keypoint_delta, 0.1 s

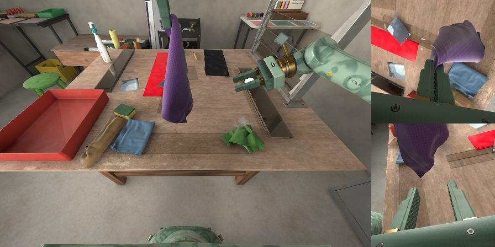R 183 251 392, -87 48 10, 9 -5 100, 40. L -46 75 389, 6 91 41, 2 41 -91, 2. Base. Head 0 50. Camera 497, 0 77 64, 100 0 0

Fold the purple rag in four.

L500500500500498504500502496 B500500500
